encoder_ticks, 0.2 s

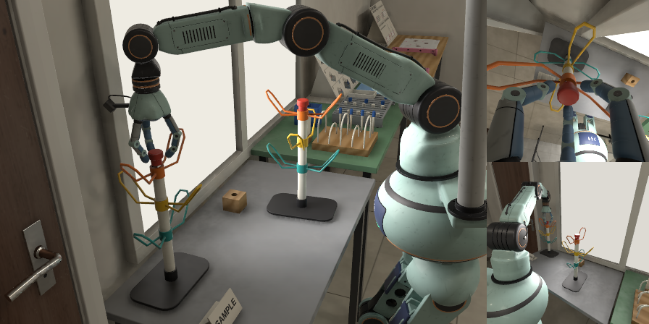R joints -19 47 44 -2 83 133, 621 209 375, 0 0 -100, -41 -91 0, 46, tips 0 -31 146, 27 16 147, -27 16 146. Torso joints 305. Base. Camera 218 1193 830, 18 -89 -43, -98 -18 -4
1835,2586,2550,2029,2993,3560,46,0,-31,146,27,16,147,-27,16,146,305,0,0,2048

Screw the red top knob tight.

1835,2588,2546,2029,2996,3257,46,0,-31,146,27,16,147,-26,15,146,305,0,0,2048
